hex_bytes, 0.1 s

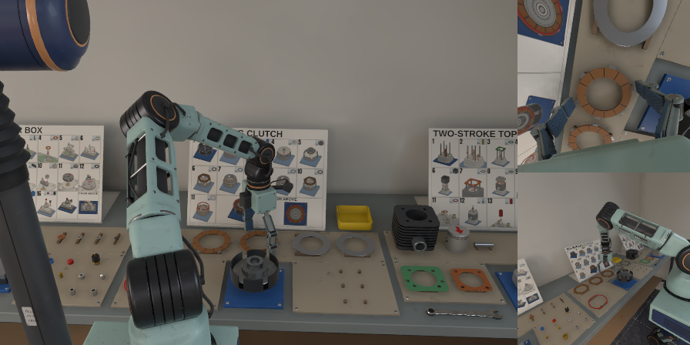R -10 810 1123, 0 100 1, 45 1 -89, 128. Base. Camera 824, -1 47 88, 100 2 0

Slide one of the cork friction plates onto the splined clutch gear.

800800800800800800270800800800
